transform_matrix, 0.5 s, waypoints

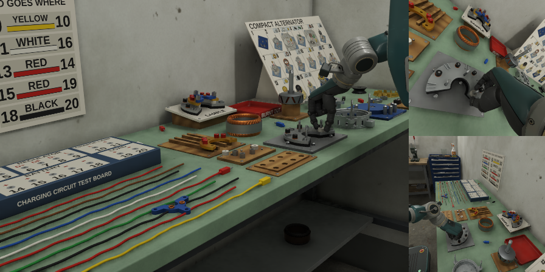R 463 -344 30, -1 0 -100, 97 -23 -1, 11, tips 15 30 124, 15 66 125, 7 45 63, -10 42 56, -22 42 51. Base. Camera -178 815 368, 66 -71 -27, -74 -67 -4
matrix: 0.230 0.973 -0.011 0.463 0.973 -0.231 -0.001 -0.344 -0.003 -0.011 -1.000 0.030; gripper: 0.011; thumb: 0.015 0.030 0.124; index: 0.015 0.066 0.125; middle: 0.007 0.045 0.063; ring: -0.010 0.042 0.056; little: -0.022 0.042 0.051
base: 0.000 0.000 0.000

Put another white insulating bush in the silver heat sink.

matrix: 0.051 0.999 -0.010 0.476 0.999 -0.051 -0.001 -0.311 -0.001 -0.009 -1.000 0.079; gripper: 0.014; thumb: 0.015 0.027 0.124; index: 0.015 0.067 0.125; middle: 0.007 0.044 0.071; ring: -0.010 0.040 0.065; little: -0.021 0.040 0.057
